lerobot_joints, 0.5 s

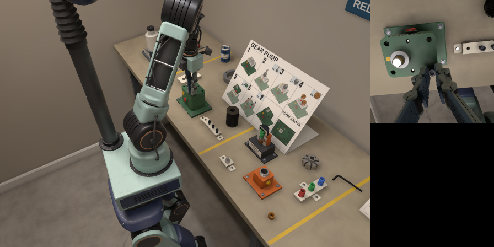R joints -7 25 49 117 -24 49 -128, 306 310 991, -1 0 -100, 29 -96 -1, 12. Torso joints 383. Base. Camera -48 -648 1805, 22 67 -71, 93 -37 -6
{"j1.pos": -6.9, "j2.pos": 24.6, "j3.pos": 48.9, "j4.pos": 116.5, "j5.pos": -23.6, "j6.pos": 49.3, "j7.pos": -127.8, "grip.pos": 9, "t1.pos": 382.7, "forward.pos": 0.0, "left.pos": 0.0, "turn_left.pos": 0.0}

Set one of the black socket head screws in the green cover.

{"j1.pos": -10.2, "j2.pos": 24.4, "j3.pos": 45.0, "j4.pos": 117.0, "j5.pos": -23.0, "j6.pos": 47.7, "j7.pos": -116.3, "grip.pos": 0, "t1.pos": 382.6, "forward.pos": -0.2, "left.pos": 0.1, "turn_left.pos": 0.0}
